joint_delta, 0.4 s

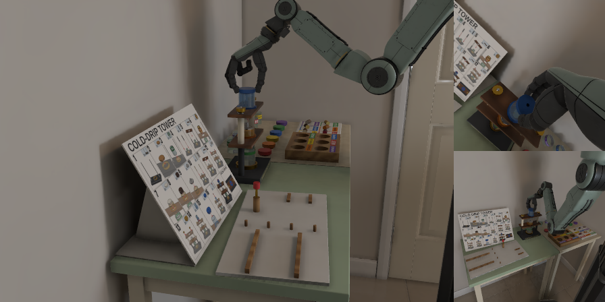R joints 53 24 103 16 -93 -23, 499 -437 287, 1 -1 -100, 91 -42 1, 46, tips 20 21 149, 31 86 150, 8 87 150, -13 52 67. Torso joints 781. Base. Camera 1053 879 529, -33 -89 -30, -94 35 -1

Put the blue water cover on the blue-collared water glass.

R500498497500505499485t501513498i498494499m500494499r500500500 B500500500
